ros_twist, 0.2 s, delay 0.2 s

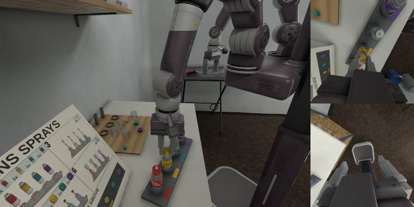R 349 -29 1019, 0 0 -100, 0 -100 0, 94. L 68 568 924, 0 1 -100, -68 -74 -1, 24. Base. Camera -230 824 1284, 73 -53 -44, -60 -80 -3

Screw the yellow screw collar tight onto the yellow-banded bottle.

right_twist: {linear: {x: 0.000, y: 0.002, z: 0.000}, angular: {x: 0.00, y: 0.00, z: 0.00}}
right_gripper: {position: 0.094}
left_twist: {linear: {x: -0.002, y: 0.004, z: 0.018}, angular: {x: 0.03, y: 0.00, z: -0.21}}
left_gripper: {position: 0.017}
cmd_vel: {linear: {x: 0.000, y: 0.000}, angular: {z: 0.00}}
